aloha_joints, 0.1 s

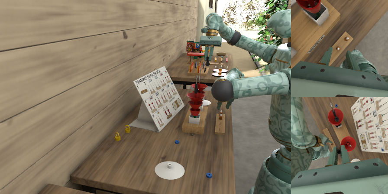R joints 122 33 -76 97 -104 112 -43, 500 -79 1106, 7 33 -94, 98 -22 -1, 13. L joints 95 19 -94 124 -143 87 22, 396 -39 844, 19 -33 -92, -87 -49 -1, 44. Torso joints 217. Base. Camera 411 1286 1344, 30 -90 -33, -95 -31 -2
[1.667, 0.326, -1.647, 2.165, -2.490, 1.524, 0.389, 0.40, 2.135, 0.571, -1.330, 1.686, -1.812, 1.947, -0.759, 0.11, 0.217, 0.000, 0.000, 0.000]

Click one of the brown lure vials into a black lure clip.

[1.654, 0.326, -1.657, 2.157, -2.501, 1.513, 0.387, 0.40, 2.134, 0.568, -1.337, 1.665, -1.815, 1.947, -0.777, 0.09, 0.217, 0.000, 0.000, 0.000]
